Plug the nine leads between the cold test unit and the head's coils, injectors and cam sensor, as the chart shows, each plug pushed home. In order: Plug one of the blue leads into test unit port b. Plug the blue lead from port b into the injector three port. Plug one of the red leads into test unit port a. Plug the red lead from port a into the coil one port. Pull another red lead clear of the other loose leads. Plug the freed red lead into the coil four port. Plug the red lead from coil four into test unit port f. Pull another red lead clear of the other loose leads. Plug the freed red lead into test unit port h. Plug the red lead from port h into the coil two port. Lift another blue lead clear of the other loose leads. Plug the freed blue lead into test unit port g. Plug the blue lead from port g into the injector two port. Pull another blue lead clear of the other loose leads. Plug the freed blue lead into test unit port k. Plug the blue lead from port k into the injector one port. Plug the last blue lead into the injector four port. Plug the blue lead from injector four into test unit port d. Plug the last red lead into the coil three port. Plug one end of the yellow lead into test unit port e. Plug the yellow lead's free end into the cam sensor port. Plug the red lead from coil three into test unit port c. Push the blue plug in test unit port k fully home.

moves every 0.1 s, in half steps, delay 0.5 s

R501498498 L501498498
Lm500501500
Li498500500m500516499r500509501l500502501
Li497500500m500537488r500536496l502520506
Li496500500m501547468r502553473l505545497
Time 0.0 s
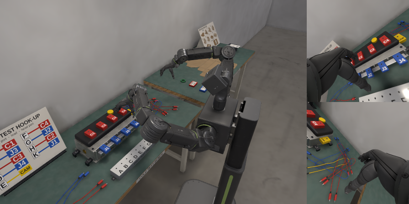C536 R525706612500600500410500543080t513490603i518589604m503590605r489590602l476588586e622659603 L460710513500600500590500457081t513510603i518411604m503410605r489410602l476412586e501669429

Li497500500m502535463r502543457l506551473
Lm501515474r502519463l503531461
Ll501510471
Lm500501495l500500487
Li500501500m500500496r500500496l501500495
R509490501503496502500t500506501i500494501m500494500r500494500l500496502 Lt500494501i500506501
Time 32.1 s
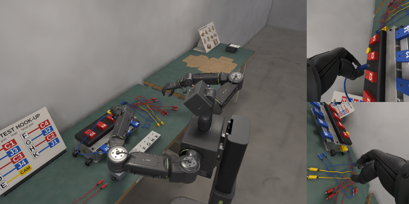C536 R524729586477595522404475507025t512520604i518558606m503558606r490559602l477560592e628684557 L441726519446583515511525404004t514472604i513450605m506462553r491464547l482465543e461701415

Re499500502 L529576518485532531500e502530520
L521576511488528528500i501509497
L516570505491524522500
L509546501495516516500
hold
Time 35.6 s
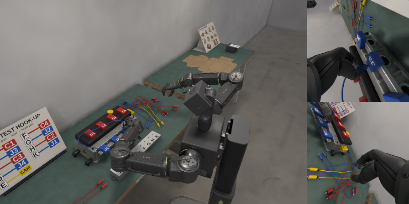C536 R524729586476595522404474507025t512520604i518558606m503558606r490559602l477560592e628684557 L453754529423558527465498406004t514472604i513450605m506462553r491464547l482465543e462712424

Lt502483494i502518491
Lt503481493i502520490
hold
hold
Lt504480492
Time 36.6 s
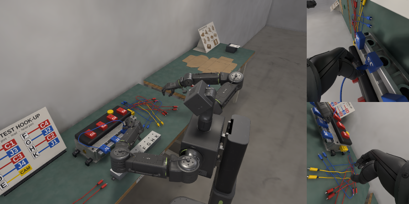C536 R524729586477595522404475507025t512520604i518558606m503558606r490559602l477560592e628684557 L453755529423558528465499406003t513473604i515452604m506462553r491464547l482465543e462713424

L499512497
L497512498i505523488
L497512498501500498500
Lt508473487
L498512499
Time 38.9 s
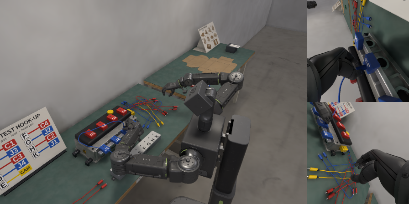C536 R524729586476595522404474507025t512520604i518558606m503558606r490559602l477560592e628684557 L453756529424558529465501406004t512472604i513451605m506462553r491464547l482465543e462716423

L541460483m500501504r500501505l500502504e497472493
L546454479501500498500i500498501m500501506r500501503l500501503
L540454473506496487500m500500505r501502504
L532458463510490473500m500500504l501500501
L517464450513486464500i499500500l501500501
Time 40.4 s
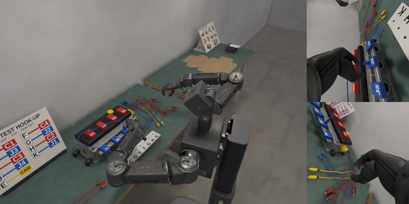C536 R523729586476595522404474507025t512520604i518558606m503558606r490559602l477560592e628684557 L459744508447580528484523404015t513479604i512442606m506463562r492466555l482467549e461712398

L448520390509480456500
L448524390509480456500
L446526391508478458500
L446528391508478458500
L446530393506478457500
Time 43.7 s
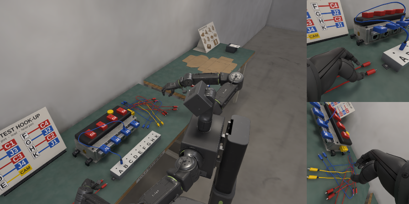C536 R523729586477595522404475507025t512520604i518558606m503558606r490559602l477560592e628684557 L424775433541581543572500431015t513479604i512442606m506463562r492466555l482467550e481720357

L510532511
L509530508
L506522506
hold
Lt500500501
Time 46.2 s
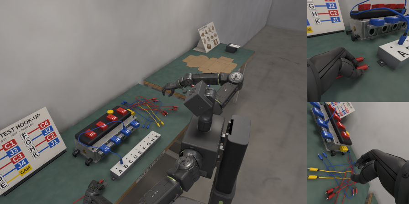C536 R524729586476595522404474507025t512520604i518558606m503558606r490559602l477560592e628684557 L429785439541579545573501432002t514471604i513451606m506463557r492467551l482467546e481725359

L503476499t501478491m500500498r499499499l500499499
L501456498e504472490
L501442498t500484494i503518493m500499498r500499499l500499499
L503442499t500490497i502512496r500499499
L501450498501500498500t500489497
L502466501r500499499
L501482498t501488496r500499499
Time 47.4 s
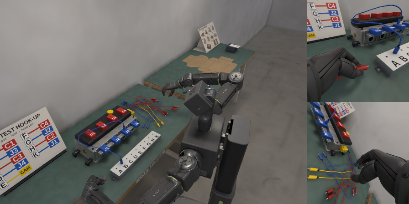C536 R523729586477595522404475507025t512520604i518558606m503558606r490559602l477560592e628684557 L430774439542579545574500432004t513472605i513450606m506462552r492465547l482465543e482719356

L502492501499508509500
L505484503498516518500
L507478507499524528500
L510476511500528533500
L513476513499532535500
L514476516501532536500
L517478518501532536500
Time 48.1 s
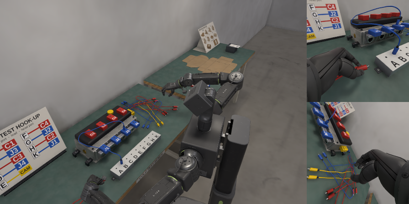C536 R523729586477595522404475507025t512520604i518558606m503558606r490559602l477560592e628684557 L430773439540580544571502430003t513472605i513450606m506462552r492464547l482465543e482719356

L516478519501532536500
L518480521501532536500
L520482522500532538500
L521484523500532538500
L521486523502532539500
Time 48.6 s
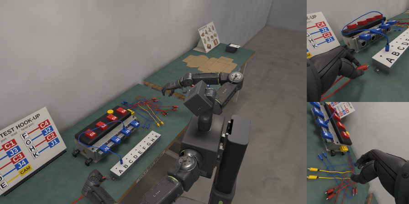C536 R523729586477595522404475507025t512520604i518558606m503558606r490559602l477560592e628684557 L431768441528589537552518417003t513472605i513450606m506462552r492464547l482465543e482719356

L522486525503532537500
L520488524503532537500
L522488525503530537500e495494504
L521490523502530539500e496494502
L523490524502530539500e500500500
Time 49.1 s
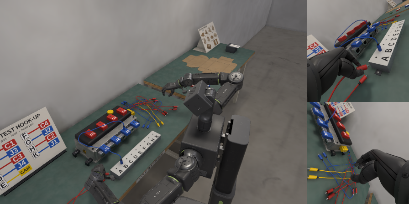C536 R523729586477595522404475507025t512520604i518558606m503558606r490559602l477560592e628684557 L435765446512594532526529408003t513472605i513450606m506462552r492464547l482465543e482719356

L523492524503530540500e499504502
L523492524505530538500
L521496523505530538500
L521496523503530540500
L521498523503528540500
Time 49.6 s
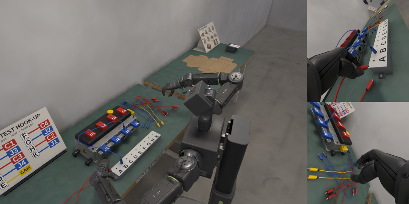C536 R523729586477595522404475507025t512520604i518558606m503558606r490559602l477560592e628684557 L438763451493594533496533406003t513472605i513450606m506462552r492464547l482465543e482719356

L522500521503528540500
L521500520503528540500
L521502520503528540500
L519506519505528541500
L517508518506528539500
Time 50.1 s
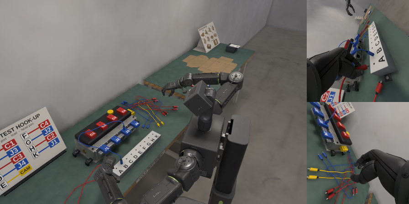C536 R523729586477595522404475507025t512520604i518558606m503558606r490559602l477560592e628684557 L441762455477589539470531410003t513472605i513450606m506462552r492464547l482465543e482720356

L517510515506528539500
L516512512506528539500
L513516510505526541500
L510518506505524538500
L507518504505520534500
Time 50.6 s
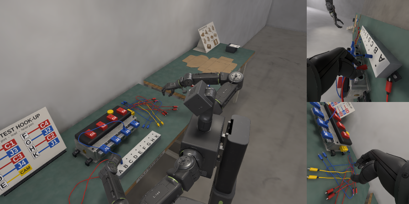C536 R523729586477595522404475507025t512520604i518558606m503558606r490559602l477560592e628684557 L445762460461579548446522419003t513472605i513450606m506462552r492464547l482465543e482722357

L504512500503514521500
hold
hold
hold
hold
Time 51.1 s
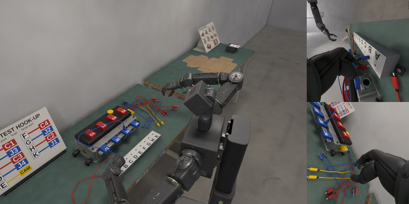C536 R523729586477595522404475507025t512520604i518558606m503558606r490559602l477560592e628684557 L447765463450563560426506433003t513472605i513450606m506462552r492464547l482465543e483726357

L501504498499500502500t502488496
L501508498496500502500
L502512497495500504500
L502512497
L502512497496500502500
L501510498
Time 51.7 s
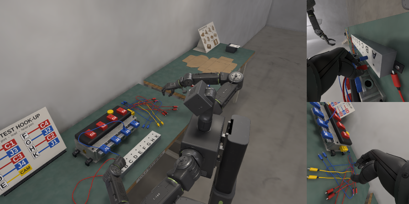C536 R523729586477595522404475507025t512520604i518558606m503558606r490559602l477560592e628684557 L447766463450560562424503435003t513472605i513450606m506462552r492464547l482465543e483727357

L501510498e496496502
L501508498t499488497
L501508498
L501508498501500498500
L501508498t501487495i502513495
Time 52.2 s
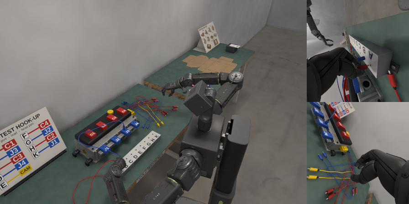C536 R523729586477595522404475507025t512520604i518558606m503558606r490559602l477560592e628684557 L447769463449561560424500435003t515472605i513450606m506462552r492464547l482465543e483727357

L500508500t502485494i503515494
L500508500501500498500t503483493i503518493
Lt503481493i504520492
Lt503479492i504522491
Lt504478491i505524489
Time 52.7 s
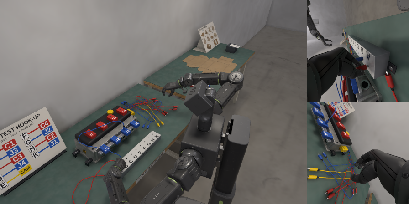C536 R524729586476595522404474507025t512520604i518558606m503558606r490559602l477560592e628684557 L447770462449561560424500435003t513472605i513450606m506462552r492464547l482465543e483727357

hold
hold
L499508497t505473487i506529485
L499510497501500498500t505472486i506530484
L499512497
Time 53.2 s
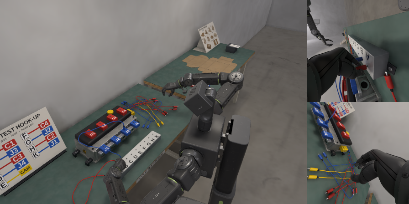C536 R524729586476595522404474507025t512520604i518558606m503558606r490559602l477560592e628684557 L447771463449561561424501435002t512471604i513450606m506462552r492464547l482465543e483728358

L499514497t506472487
L497514498501500498500
L497514498
L498514499
L498514499
L499514497
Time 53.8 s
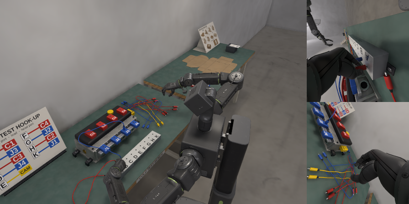C536 R524729586476595522404474507025t512520604i518558606m503558606r490559602l477560592e628684557 L447771463449561561424502435002t511470604i513450606m506462552r492464547l482465543e483728358

L499514494t509472487
L499516494
L496514495499500497500
L495512497
hold
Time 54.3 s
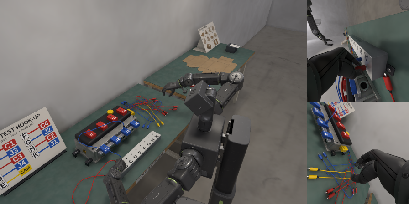C536 R524729586476595522404474507025t512520604i518558606m503558606r490559602l477560592e628684557 L447772463450560562424503435001t510470604i513450606m506462552r492464547l482465543e483729358

hold
L498512499
hold
Lt510472486
hold
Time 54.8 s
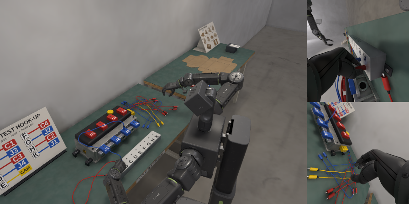C536 R524729586476595522404474507025t512520604i518558606m503558606r490559602l477560592e628684557 L447773462450561562424504435002t511470604i513450606m506462552r492464547l482465543e483729358

hold
L498510499t505485495i503516494
L500506500500500500500t499500500i500500501
L500502500t500501500i500499500
L501498503t501502500i500499499
Lt501502500i500499499
L503492499t500502500i499498500
L511484490t500508500i499493500m500501504r500500502l500501503
L518474478t501507500i500494499m500500504r500501503
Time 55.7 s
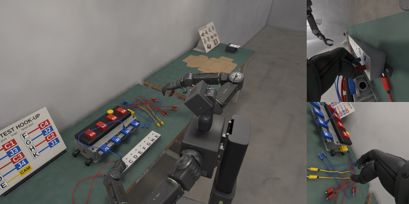C536 R524729586476595522404474507025t512520604i518558606m503558606r490559602l477560592e628684557 L447773462450561562424504435003t510471604i513449607m506462552r492464547l482465543e483729358

L525464471t501505500m500501503r500502506l501502505
L527458468t501501500m500502504r500500504l500501503
L525450471m499501506r500500502l500500502
L520440475r500500502l500500501
L511424486i500501500l500500501
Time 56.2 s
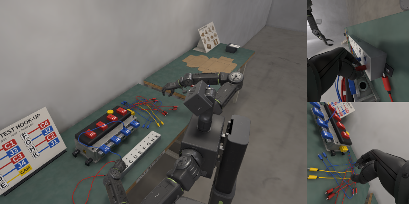C536 R523729586477595522404475507025t512520604i518558606m503558606r490559602l477560592e628684557 L447772462450561562424504435009t511475604i512445606m506462553r492464547l482465543e483729357

L505412496l500500501
L499416502r500500502l500500501
L499432502l501501501
L500458500
hold
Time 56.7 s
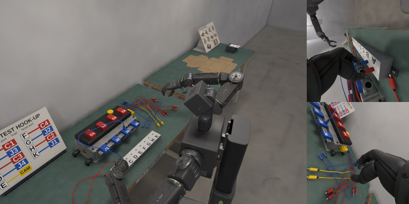C536 R523729586477595522404474507025t512520604i518558606m503558606r490559602l477560592e628684557 L452762456450561562424503435015t512480604i513441605m505464561r492466553l482466548e489722350

L503492499
hold
hold
hold
B503503500
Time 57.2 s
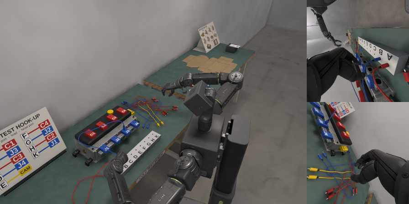C536 R523729586477595522404475507025t512520604i518558606m503558606r490559602l477560592e628684557 L452749456450561562424503435015t512480604i513441605m505464562r492466555l482467550e488719350

B513510500
B526519499
B536526499
B540529499
L494502499 B536526499
B526519499
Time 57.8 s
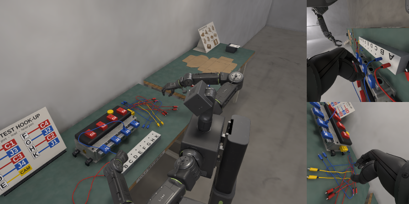C536 R523729586476595522404474507025t512520604i518558606m503558606r490559602l477560592e627684557 L452748456450561562424503435015t512480604i513441605m505464562r492466555l482467550e488719350

B512509500
hold
hold
hold
hold
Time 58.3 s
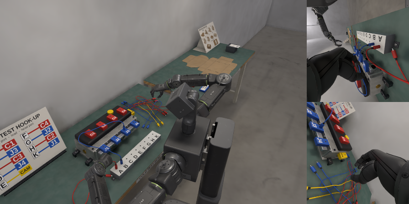C536 R499729579477595522403475507025t512520604i518558606m503558606r490559602l477560592e604684551 L428749450451561562424504436015t512480604i513441605m505464562r492466555l482467550e464719344

hold
hold
hold
hold
hold
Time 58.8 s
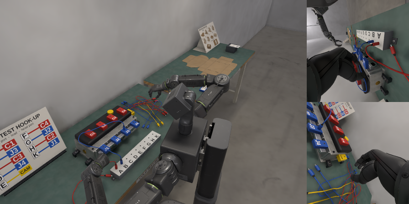C536 R500729579476595522404474507025t512520604i518558606m503558606r490559602l477560592e603684551 L428747450450561562424503436015t512480604i513441605m505464562r492466555l482467550e463719344

hold
hold
hold
L500498507497498489500
L498500515494494475500
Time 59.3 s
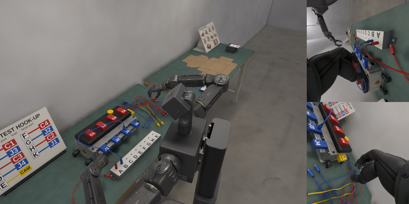C536 R499729579477595522404474507025t512520604i518558606m503558606r490559602l477560592e603684551 L427748450450561562424504436015t512480604i513441605m505464562r492466555l482467550e463719344

L495504520490492463500
L495508520487490457500
L494510517485488456500
L495514516485488456500
L494516513485486456500
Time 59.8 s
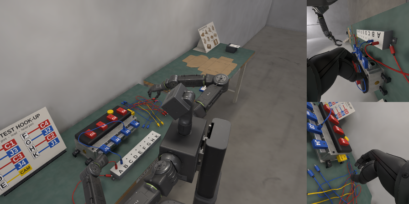C536 R499729579477595522404474507025t512520604i518558606m503558606r490559602l477560592e603684551 L427748451453564561425507435015t512480604i513441605m505464562r492466555l482467550e462719345

L494518513484486454500
L494520510483486456500
L494522510480486457500e473498532
L493524507479486458500
L494524506479484458500
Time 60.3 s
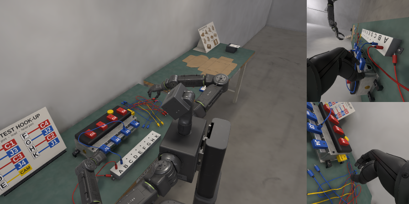C536 R499729579477595522404475507025t512520604i518558606m503558606r490559602l477560592e603684551 L426751455472582550434522428015t512480604i513441605m505464562r492466555l482467550e455721352

L494526506479484458500
L497528505478482460500
L497530505477482462500
L495530504476482464500
L496530502474482463500
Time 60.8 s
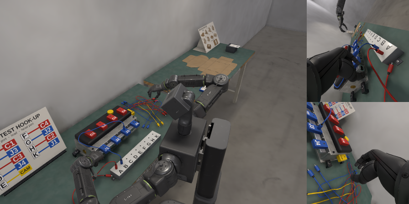C536 R499729579477595522404475507025t512520604i518558606m503558606r490559602l477560592e603684550 L425756456495593536450529418015t512480604i513441605m505464562r492466555l482467550e450722359

L496532502474480463500
L498532503473480464500
L499534502472480466500
L499534502472478466500e485500531
L500536500471478468500e486498529
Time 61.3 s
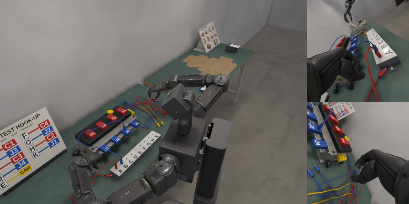C536 R499729579477595522404475507025t512520604i518558606m503558606r490559602l477560592e603684550 L425762457515596522467526409015t512480604i513441605m505464562r492466555l482467550e447723364

L502534501471478470500
L503530499474480474500
L503520499483486482500
L503510499
hold
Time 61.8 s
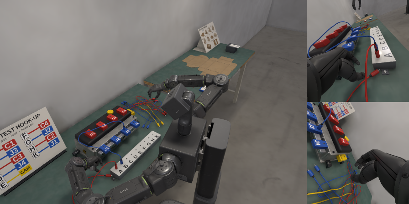C536 R499729579477595522404474507025t512520604i518558606m503558606r490559602l477560592e603684550 L425770457540591506488511401015t512480604i513441605m505464562r492466555l482467550e443724371

hold
hold
L511510497499500494500
L518522497500500488500
L525536497500500481500
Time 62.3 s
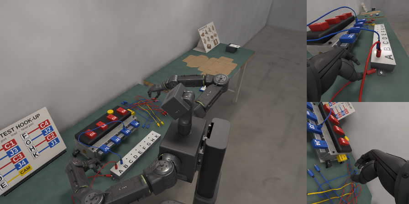C536 R499729579477595522404474507025t512520604i518558606m503558606r490559602l477560592e603684550 L426774457551586499498500400015t512480604i513441605m505464562r492466555l482467550e442724374

L527544498499500478500
L524542499499500483500
L520538498
L515534498500500496500
L514530497
L511522497
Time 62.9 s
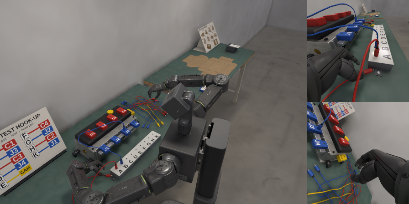C536 R499729579477595522404475507025t512520604i518558606m503558606r490559602l477560592e603684550 L428777457556583499498500400015t512480604i513441605m505464562r492466555l482467550e442726375

hold
hold
Lt499498500i499502500
Lt499496500i500504500
hold
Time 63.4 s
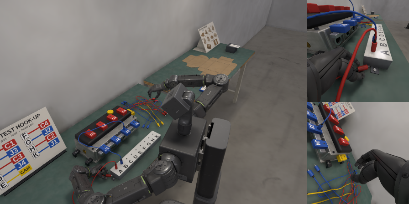C536 R499729579477595522404475507025t512520604i518558606m503558606r490559602l477560592e603684550 L432785457562579499498500400015t512480604i513441605m505464562r492466555l482467550e443731376

Lt499495500i500505500
Lt499496500i500505500
Lt499496500i500505500
Lt499495500i500506500
Lt499495500i500507500
Lt499495500i500507500
Lt499496499i500507498
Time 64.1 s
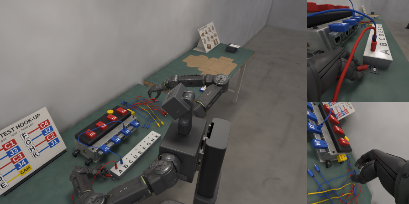C536 R499729579477595522404474507025t512520604i518558606m503558606r490559602l477560592e603684551 L432785457562579499498500400009t514476605i513444606m505463562r492466555l482467550e444732376

Lt500488495i502515494m500500499r500500498l500500499
Lt502480492i504522490m500500497l500500498
Lt502477490i504523489r500500497
Lm500500497l501500498
Li504522490m500500497r500500498l501500498
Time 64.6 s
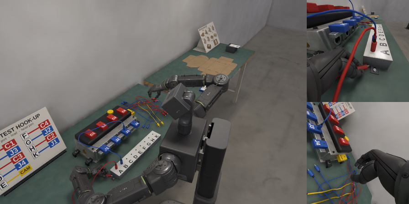C536 R499729580477595522404474507025t512520604i518558606m503558606r490559602l477560592e603684551 L432785457562579499498500400004t514472605i513448607m505463562r492466555l482467550e444732376

Lr500500498
Lm500500497r500500498l500500498
hold
L501502498m500500498r499500498l500500498
L501490498m500500498r499500498l500499498
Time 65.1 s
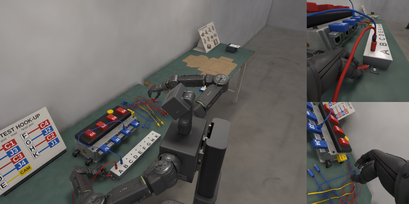C536 R499729579477595522404475507025t512520604i518558606m503558606r490559602l477560592e603684551 L432785457562579499498500400002t514471604i514450606m505463559r492466552l483467547e444732376

L501476498e495480497
L501456498t501481493i503519492m500499498r500499498e496474491
L501442498t500487496i501513495l500499499e497472489
L502442497t500489496i502511496r500499499e497474489
L502450497r500499499
L501466498l500499500
Lt500489497r500499499
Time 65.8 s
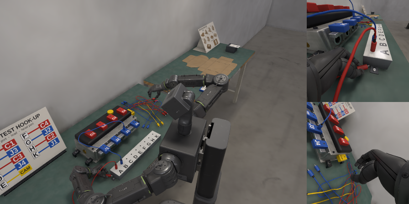C536 R499729579477595522404475507025t512520604i518558606m503558606r490559602l477560592e603684550 L432784457562579499498500400002t514471604i514450606m505463554r491466549l482466544e443731376

hold
hold
hold
L502480501507502507500
L500460504515506514500
